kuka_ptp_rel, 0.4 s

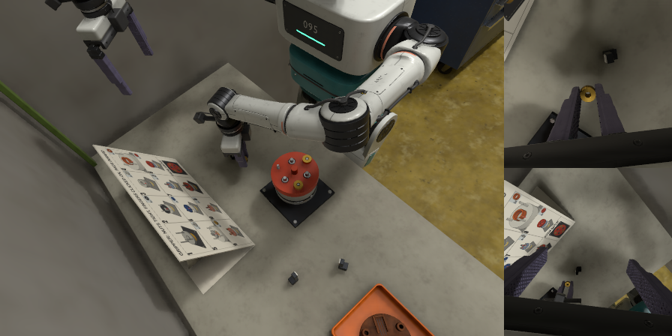R joints 127 22 -105 50 -63 111 -97, 541 -226 362, 0 0 -100, -82 -58 0, 128. L joints 102 10 -107 89 -78 76 29, 446 0 60, 0 0 -100, -73 -69 0, 23. Torso joints 367. Base. Camera 654 481 866, -22 -47 -86, -74 65 -16

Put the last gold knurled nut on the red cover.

R: PTP_REL {A1 -0.01, A2 0.07, A3 0.00, A4 0.09, A5 0.00, A6 -0.04, A7 0.02}
L: PTP_REL {A1 7.63, A2 4.37, A3 -1.17, A4 4.84, A5 5.86, A6 0.81, A7 37.17}
L: GRIP(0.0)
